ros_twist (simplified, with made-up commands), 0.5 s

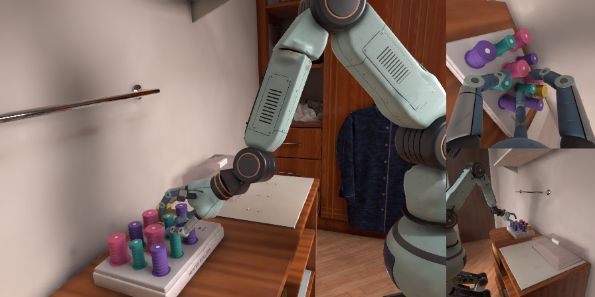R 511 252 136, 81 14 -57, 42 -81 41, 40, tips 0 -28 146, 24 14 146, -24 14 146. Base. Camera 104 786 486, 42 -87 -27, -91 -42 -7

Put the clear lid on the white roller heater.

twist: {linear: {x: 0.048, y: -0.217, z: 0.052}, angular: {x: -0.34, y: 0.23, z: 0.16}}
gripper: {position: 0.032}
thumb: {thumb_x: 0.000, thumb_y: 0.005, thumb_z: -0.001}
index: {index_x: -0.006, index_y: -0.004, index_z: -0.001}
middle: {middle_x: 0.005, middle_y: -0.004, middle_z: -0.001}
cmd_vel: {linear: {x: 0.000, y: 0.000}, angular: {z: 0.000}}
